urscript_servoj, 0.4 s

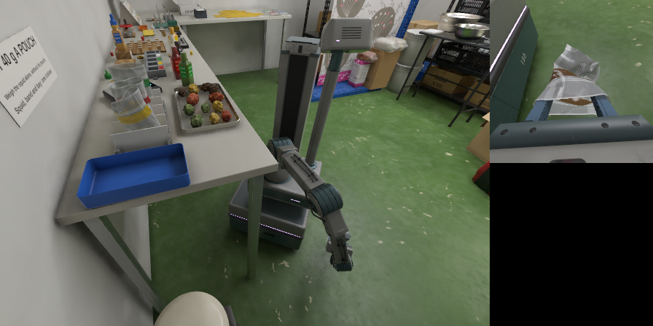R joints -37 76 17 92 24 57 25, 195 382 172, -82 0 -57, -1 100 1, 63. Torso joints 12. Base. Camera 930 153 1236, -70 -27 -66, -36 93 0
servoj([-0.6404, 1.3288, 0.3053, 1.6020, 0.4262, 0.9875, 0.4383])
rq_move(110)
set_torso([0.012])
set_base([0.000, 0.000, 0.0000])

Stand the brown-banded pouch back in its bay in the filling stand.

rq_move(107)
set_base([-0.012, 0.000, -0.0329])
